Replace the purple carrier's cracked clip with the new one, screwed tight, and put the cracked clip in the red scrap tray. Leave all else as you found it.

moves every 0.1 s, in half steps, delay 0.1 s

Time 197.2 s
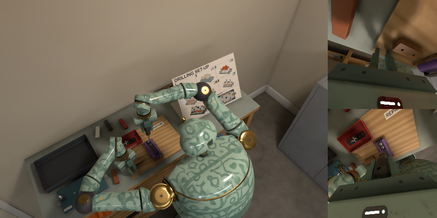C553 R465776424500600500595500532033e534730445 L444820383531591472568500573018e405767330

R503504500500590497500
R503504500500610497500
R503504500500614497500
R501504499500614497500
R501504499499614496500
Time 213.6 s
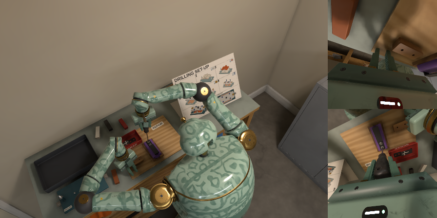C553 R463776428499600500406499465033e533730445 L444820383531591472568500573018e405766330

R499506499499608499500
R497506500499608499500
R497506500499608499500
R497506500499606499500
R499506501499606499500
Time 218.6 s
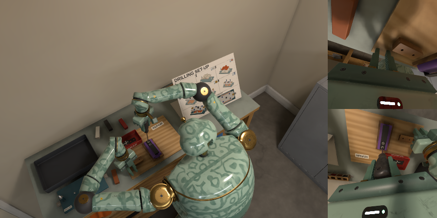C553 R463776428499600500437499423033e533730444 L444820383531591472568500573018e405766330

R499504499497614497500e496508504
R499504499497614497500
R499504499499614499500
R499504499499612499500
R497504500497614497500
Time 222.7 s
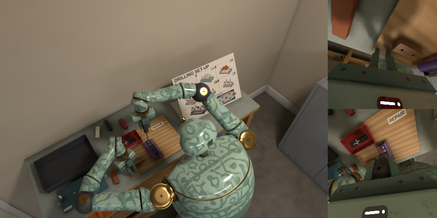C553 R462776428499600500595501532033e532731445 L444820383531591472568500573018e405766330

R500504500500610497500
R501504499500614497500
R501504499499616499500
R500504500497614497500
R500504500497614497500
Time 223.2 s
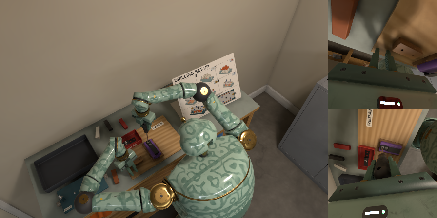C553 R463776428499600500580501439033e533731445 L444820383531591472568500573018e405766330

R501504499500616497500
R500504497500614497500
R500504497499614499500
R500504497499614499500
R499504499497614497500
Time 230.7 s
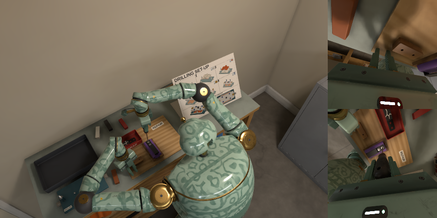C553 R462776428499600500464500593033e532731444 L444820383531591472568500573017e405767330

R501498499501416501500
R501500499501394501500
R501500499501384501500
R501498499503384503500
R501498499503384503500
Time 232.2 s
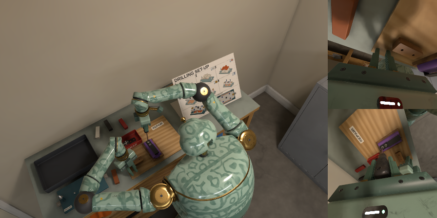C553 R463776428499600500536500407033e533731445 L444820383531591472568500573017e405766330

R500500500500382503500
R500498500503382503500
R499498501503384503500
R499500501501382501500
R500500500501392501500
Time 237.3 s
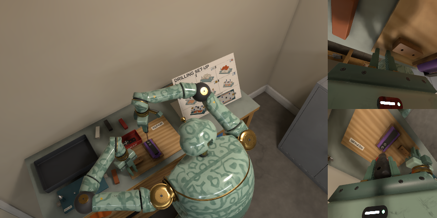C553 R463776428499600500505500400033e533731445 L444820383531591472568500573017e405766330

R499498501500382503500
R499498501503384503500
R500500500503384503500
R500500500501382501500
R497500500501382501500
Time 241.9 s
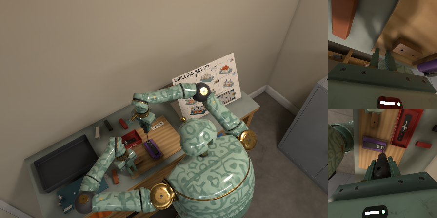C553 R463777428499600501416499554033e532731445 L444820383531591472568500573018e405766330

R500504500500524500500
R500504500
hold
hold
R500504500500494500500
R500500500500482500500 L500502500
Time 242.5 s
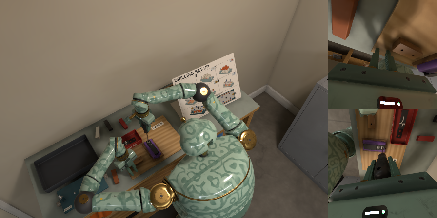C553 R463777428499600500423499564033e532731445 L444820383531591472568500573018e405766330

R500488500500486500500 L500490500
R500470500501494501500 L500474500
R503452503501488504500 L503454500
R506446506501474507500 L504440504500498497500
R507462518503450514500 L504436516500494494500
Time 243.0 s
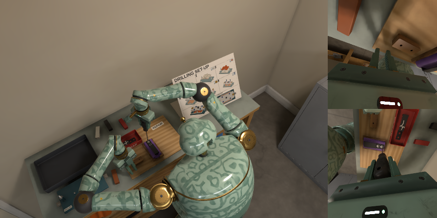C553 R462771428498600501416498554033e533729443 L444814383531591472568500573018e405764330

R508482526507426521500 L505438528500488492500
R511492531511418523500 L511438551499480484500
R511494531514418523500 L515436572499472476500
R510496530517416523500 L516440588498468469500
R510496527522418523500 L516444596495466466500
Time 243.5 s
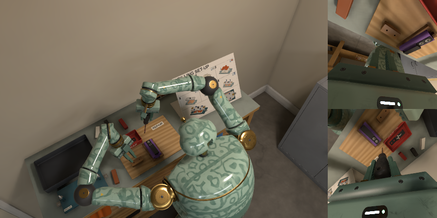C553 R465765435480598501403480490033e544728452 L446796395546586477555493583018e405760337

R509496530527420524500 L516444599491466465500e508496568
R511494528528420523500 L516442599491468465500
R511494528532422522500 L516442599489468463500
R511494528536424523500 L514442601485470462500
R510496527538428522500 L513444596485472462500
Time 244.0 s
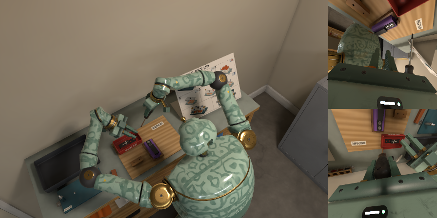C553 R467765443459591502445477420033e556732464 L450780422576564490524487596018e408759356

R511496526536436520500 L513446591485476464500
R508494517528452515500 L510454577486480469500
R506496511517472509500 L509464561488484473500
R501498504507488504500 L504476541492490480500
R500498500503496500500 L501486524494494489500
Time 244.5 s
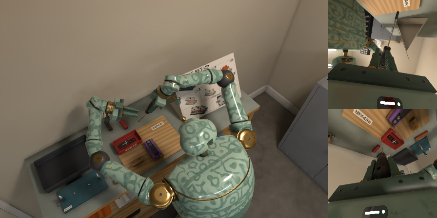C553 R469764449445584501495498400033e566736470 L453766444593537499502498600018e415761375

L503492511
hold
hold
R501500499
L500500497500500500532
hold
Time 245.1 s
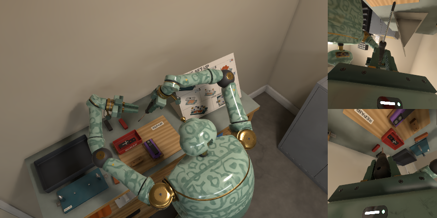C553 R469764449445584501497500400033e566736470 L453765448595532501499500600018e417762378

hold
hold
L503500500
L511502500
L524506499
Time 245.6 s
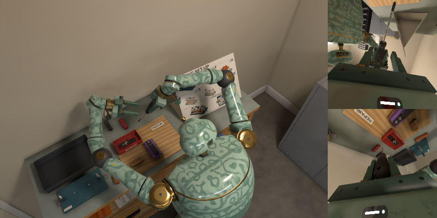C553 R469764449445584501497500400033e566737470 L454765448595532501499500600050e417762378

L535510499
R501498499501500501500 L542512501
L545512501
L544512499
L533508499
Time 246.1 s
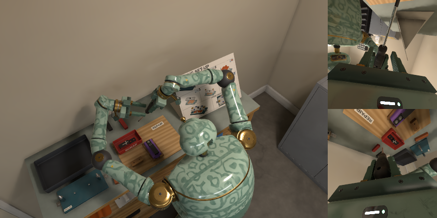C553 R469764449445583502497500400033e566737470 L464768448595532501499500600050e415764377

L520506500
L510502499
hold
hold
L501500499500500500460
L501500499500500500460
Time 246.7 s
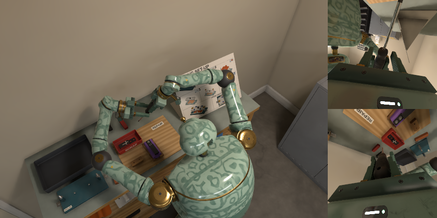C553 R469764449445583502497500400033e566736470 L468769448595532501499500600050e415765377

L500498500500500500460
L500498500500500500490
L501498499500500500490
L501498499500500500490
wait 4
R500500497500500500527
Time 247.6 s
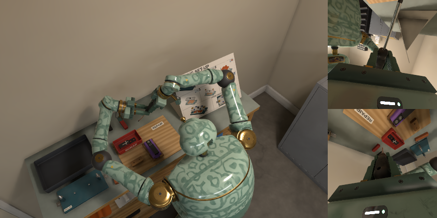C553 R469764449445583502497500400033e566736470 L468769448595532501499500600026e415766377

hold
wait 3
R501498499
R504494499
R510484499
R521470499
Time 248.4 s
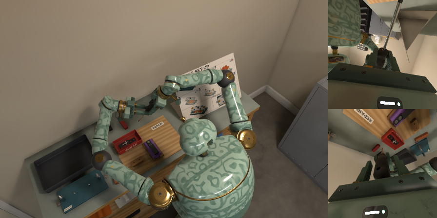C553 R469764449445583502497500400060e566736470 L468769448595532501499500600026e415765377

R531456498
R537446498 L499506504499500504500
R538442499 L497518514496498513500
R535444499 L494536534491494531500
R531452498 L488558556487488549500
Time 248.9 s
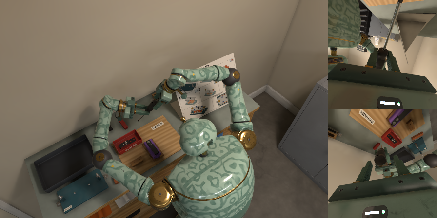C553 R477752449445583502497500400060e572731468 L467771450593536501498502600026e416765378

R525464498 L482572570485482562500
R517478500 L479580579485478571500
R508488500 L476580579488476571500
R504494499 L476578573493474565500
L482570562496478551500
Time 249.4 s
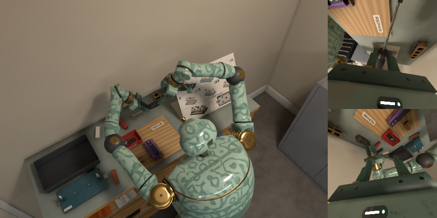C553 R483743449445583502497500400060e576728466 L462791469559581505479510597026e432755394

L489564547498486535500
L497562534500490523500
L503562523
L504560516501498504500
L507556513
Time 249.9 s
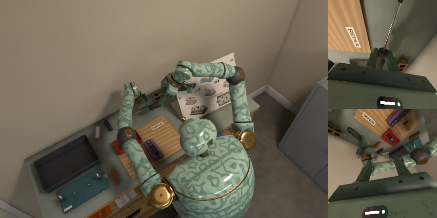C553 R483743449445583502497500400060e576728466 L460810481532594509465503594026e443759403

L507544510
L504530504500500500500
L501518501
L501512499
L501506499
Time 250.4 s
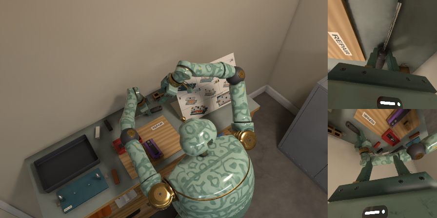C553 R483743449445583502497500400060e576728466 L461821483531595509464503593026e445765406

hold
L500498500
hold
hold
L501498499500500500516
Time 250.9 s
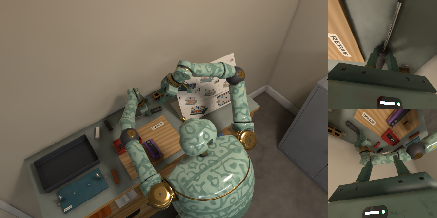C553 R483743449445583502497500400060e576728466 L461822483531595509464503593026e445766406

hold
hold
hold
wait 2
L499492499
L494480497
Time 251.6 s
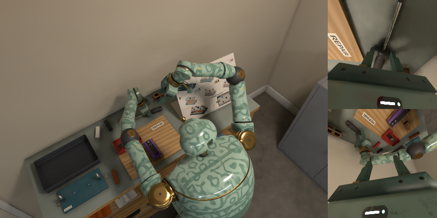C553 R483743449445583502497500400060e576728466 L461822483531595509464503593042e445766406

L492464494
L492450491
L495440486
L500434477
L508426468
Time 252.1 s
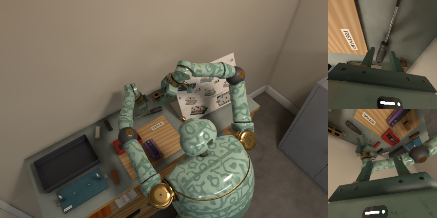C553 R483743449445583502497500400060e576728466 L459810481531595509464503593042e444760404

L518422458e476438461
L522426456
L519438462
L513454470
R500500500 L507470482
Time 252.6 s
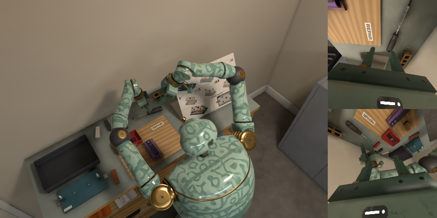C553 R483743449445583502497500400060e576728466 L463791471531595509464503593042e438746395

L506484489
hold
hold
hold
hold
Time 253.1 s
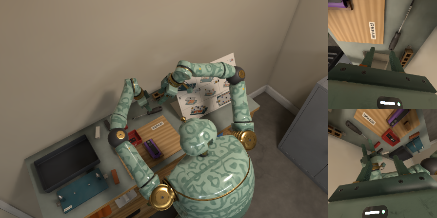C553 R483743449445583502497500400060e576728466 L464788469531595509464503593042e437743392

hold
hold
hold
hold
hold
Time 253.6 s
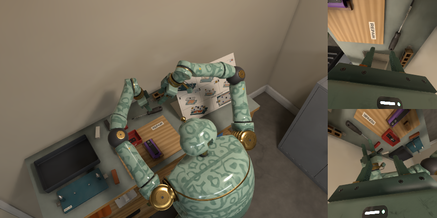C553 R483743449445583502497500400060e576728466 L464788469531595509464503593042e437743393

hold
hold
hold
hold
hold
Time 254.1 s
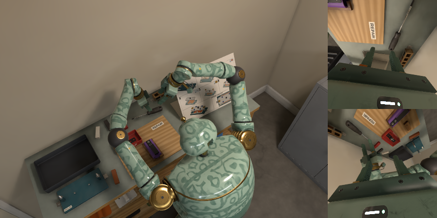C553 R483743449445583502497500400060e576728466 L464788469531595509464503593042e437743393

done
